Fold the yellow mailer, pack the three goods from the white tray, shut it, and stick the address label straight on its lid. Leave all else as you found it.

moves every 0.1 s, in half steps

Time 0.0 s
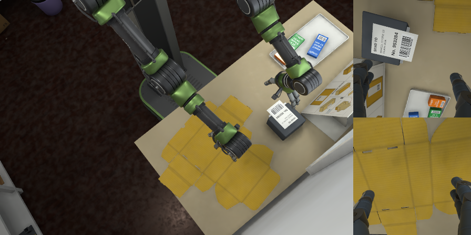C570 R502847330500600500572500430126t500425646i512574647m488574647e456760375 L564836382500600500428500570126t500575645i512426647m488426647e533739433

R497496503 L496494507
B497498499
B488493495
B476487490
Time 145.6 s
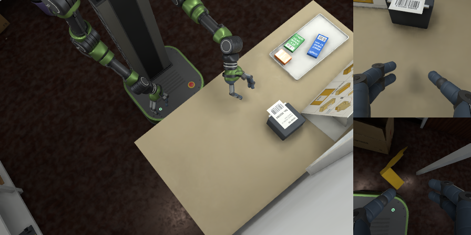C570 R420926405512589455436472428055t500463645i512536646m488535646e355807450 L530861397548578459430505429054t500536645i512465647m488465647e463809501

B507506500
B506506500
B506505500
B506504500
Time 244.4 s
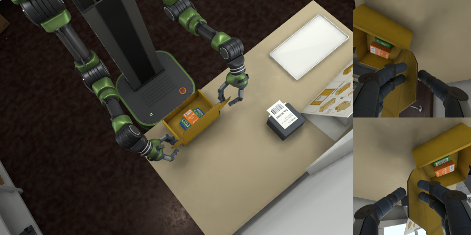C570 R451840330557577528470488595018t500481646i512517647m488517647e370805406 L508840379462577448588513454017t500517646i512484647m488483647e458808481

Rt500506500i500494500m500494500 Lt500494500i500507500m500506500
Rt500506500i500494500m500494500 Lt500494500i500507500m500506500
Rt500506500i500494500m500494500 Lt500494500i500507500m500506500
Rt500506499i500494499m500493499 L499498502t500494499i500507499m500506499
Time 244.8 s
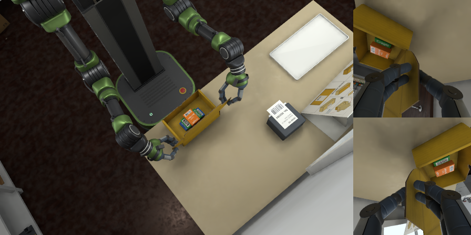C570 R451840330557577528470488595006t500487646i512510647m488511648e370805406 L508840379462577448588513454004t500511646i512491647m488488647e458808481

Rt500506499i500494499m500499499 Lt500498499i500502499m500502499
Rt500503499i500498499m500496498 Lt500493496i500505497m500506497
Rt500508496i500495497m500491496 Lt500488494i500508496m500511495
Rt500512493i500491495m500486494 Lt500484492i500511495m500514494
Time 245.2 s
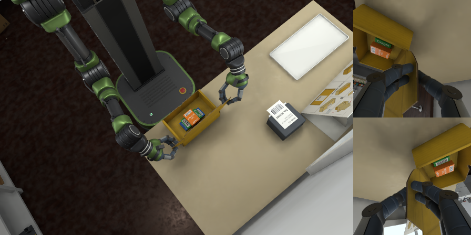C570 R451840330557577528470488595001t500491645i512506645m488511647e370805406 L508840379462577448588513454000t500509645i512494646m488490647e458808481

Rt500514492i500490495m500484493 Lt500486493
Rt500513494i500491496
hold
Rm500486494
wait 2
R488496523499516502500 L479496515501486498500
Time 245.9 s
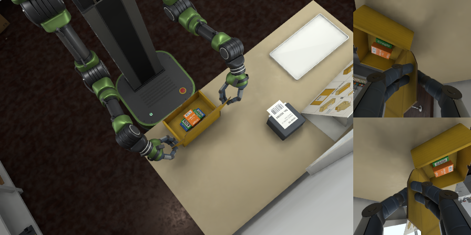C570 R451840330557577528470488595000t500492644i512505645m488510647e370805406 L508840378462577448588513454000t500508644i512494646m488490646e458808481

R480494544497532501500 L460494530500468496500
R476498558494546494500 L447496536494454494500
R481502561491552488500 L445500532487448494500
R485506559490556482500 L446506523481444493500
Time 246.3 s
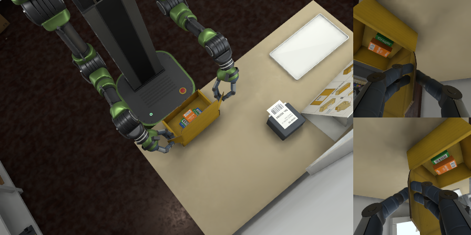C570 R447840337564576511494491599000t500491644i512505645m488508646e363809420 L502839384478576439597509476000t500508644i512495646m488492646e448810492

R492510554489556479500 L449508518478444494500
R496510549494556480500m500490495 L452510513480444495500t500487494i500511495m500509496
R502508546497556482500 L455508508482444498500
R509504539504556486500i500489495 L462504497485442505500
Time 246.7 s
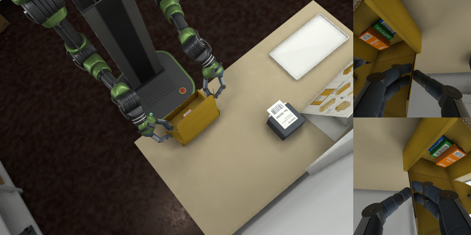C570 R446841346571569483528495596000t500492644i512506645m488507646e352810435 L494841386504569428599505510000t500508644i512494646m488493646e442809504

R515502533510558487500 L466500491488442512500i500513494
R520500529512558488500 L469498486491442515500
R521500527508556486500 L470500484488444512500
R512508526495544481500 L471508494481456500500
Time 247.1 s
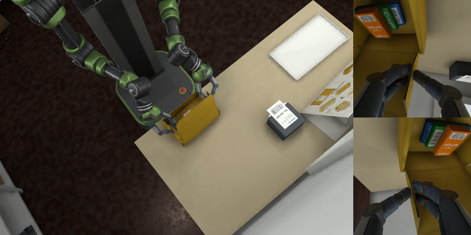C570 R448841350566565462559486579000t500492644i512506646m488507646e351809434 L489841384526565428589514544000t500508644i512494646m488493646e444810501

R499520528482530472500 L471520505471470487500
R488532528467516466500 L472532518462486474500
R482538529459506463500 L476538523456494465500
R481542526454498460500 L478544524453500462500
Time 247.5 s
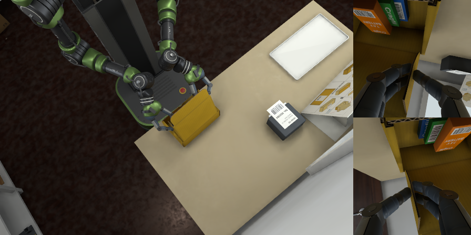C570 R447845354569544443568487572000t500492644i512506645m488507646e344809437 L485845386543544422583513554000t500508644i512494646m488493646e445809506

R484544523453496462500 L480544521453504462500
R487542518454494464500 L484542518456506461500
R491534515456492468500 L489536514462508462500
R495520511471494478500 L492522509474506474500
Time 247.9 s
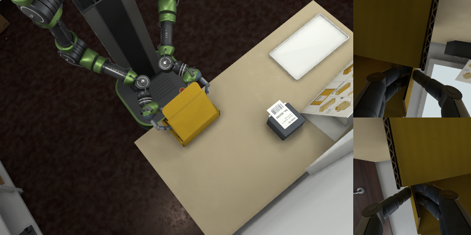C570 R444852357577510437563494577000t500492644i512506646m488507646e341808437 L483852389548510413587507549000t500508644i512494646m488493646e446809507

R497506508486496489500 L494508506487504487500t500488495i500514493
R500498504t500512495i500487494m500491496 L496500502
hold
hold
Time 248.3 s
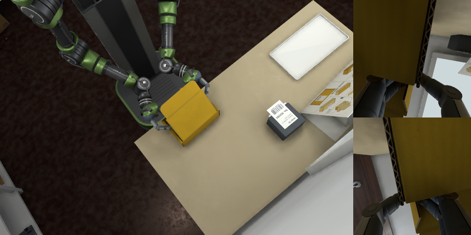C570 R444853358579503438562496579000t500492644i512506646m488506646e342808437 L482853390547502412588505547000t500508644i512494646m488493646e446809506

Rt500509496i500490495m500494497 Lt500485493i500516491m500510495
Rt500503499i500497499m500498499 Lt500483491i500518490m500512494
Rt500499500i500501500m500501500 Lt500482491
Rt500498500i500502500m500502500 Lm500512494
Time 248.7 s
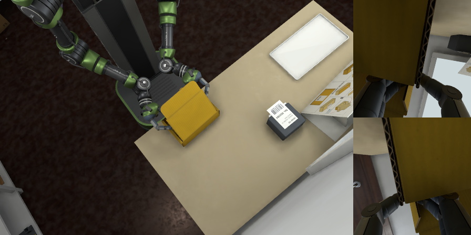C570 R444853358579503438562496579000t500491644i512507646m488507646e342808437 L483853390547502412588505547000t500508644i512494646m488493646e446809506

Rt500497500i500503500m500504500 Li500518490
Rt500496500i500504500m500505500
Rt500487500i500513500m500513500
Rt500478500i500520501m500520501
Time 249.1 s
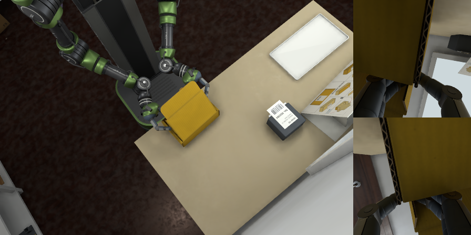C570 R444853358579503438562496579012t500484645i512512646m488513646e342808437 L483852390547502412588505547000t500508644i512494646m488493646e446809506

Rt500473499i500521501m500521501
Rt500484500
Rt500496500i500508500
Rt500503501i500504500
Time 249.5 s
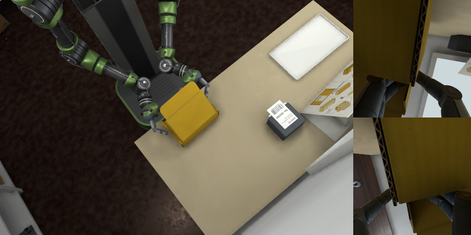C570 R444853358579503438562496579054t500461645i512532647m488532647e343808437 L482852390547503412588505547000t500508644i512494646m488493646e446809506

R497498501 L499500502
R496486502 L499506502
R491476506 L499512502
R476478520 L499516502
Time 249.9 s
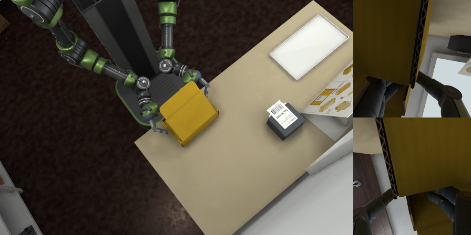C570 R444851358579503438562496578052t500465646i512534647m488533647e341808437 L482853390547502412588505547000t500508644i512494646m488493646e446809506

R457488535 L500518500
R440496543 L500520500
R434494542 L500520500
R448488534499498506500
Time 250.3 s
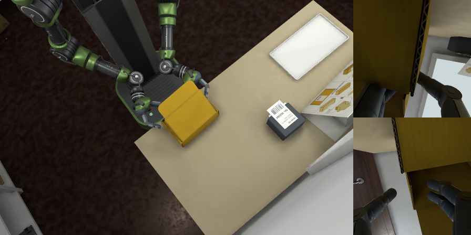C570 R434849365579503438562496578052t500465646i512534647m488533647e331806440 L482855390547502412588505547000t500508644i512494646m488493646e446809504

R469480528500496514500 Lt500481490i500515493m500514493
R493466526501490529500
R508452533502486539500
R518442539500484545500
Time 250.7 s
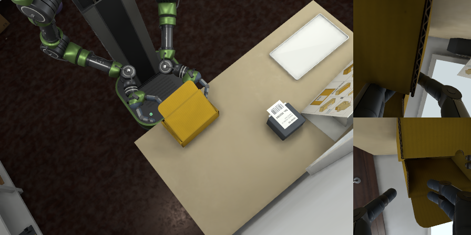C570 R431845370580513441559503581052t500465646i512534647m488533647e322802442 L482855390547503412588506547000t500507644i512494646m488492645e446809504

R521438541500482545500
R522438540501480548500 L503514499
R521440539501478548500
R521440539500476545500
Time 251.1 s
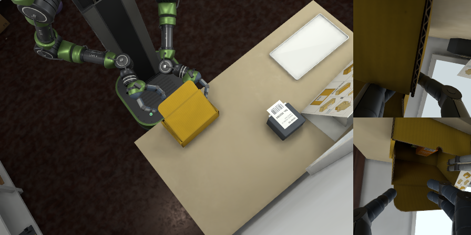C570 R435833378578539452544519588052t500465646i512534647m488533647e316800440 L482855390547503412588506547000t500507644i512494646m488492645e446809504

R523442535500476545500
R529444530500474545500
R535448524499474544500
R547454515499472544500
